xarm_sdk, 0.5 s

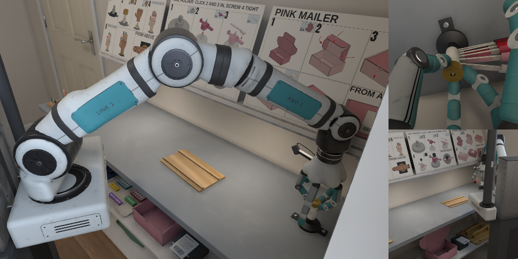R 712 -161 91, 1 1 -100, 75 -66 1, 20, tips 0 -18 146, 89 -29 145, 13 12 146, -10 16 146, -90 -29 145. Base. Camera 203 -615 654, 27 82 -50, 95 -31 1
arm.set_servo_cartesian([711.6, -161.2, 91.1, 179.6, -0.8, 48.8])
arm.set_gripper_position(109)
arm.move_thumb(0.0, -17.8, 145.5)
arm.move_index(88.7, -28.9, 145.0)
arm.move_middle(12.7, 12.3, 145.8)
arm.move_ring(-9.9, 16.1, 145.7)
arm.move_little(-89.7, -29.3, 144.6)
base.move(0.0, 0.0, 0.0)

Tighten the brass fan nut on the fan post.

arm.set_servo_cartesian([712.0, -162.1, 91.2, 179.7, -0.8, 42.2])
arm.set_gripper_position(30)
arm.move_thumb(1.5, -0.1, 134.6)
arm.move_index(89.4, -28.8, 145.1)
arm.move_middle(-6.4, 4.4, 135.1)
arm.move_ring(-4.0, -1.0, 136.2)
arm.move_little(-89.4, -29.1, 144.8)
base.move(-0.2, 0.1, 0.0)
